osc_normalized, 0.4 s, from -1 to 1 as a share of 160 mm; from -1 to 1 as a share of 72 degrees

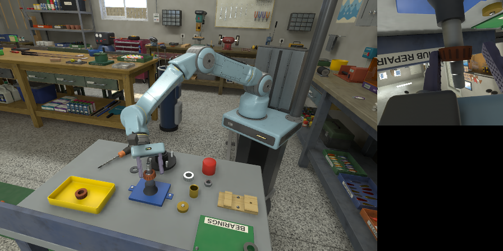R 782 37 85, 34 67 -66, -90 44 -1, 52. Camera 1024 470 505, -63 -63 -46, -72 70 3

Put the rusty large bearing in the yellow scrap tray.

[-0.001, 0.003, 0.000, 0.000, 0.000, 0.000, 0.63]
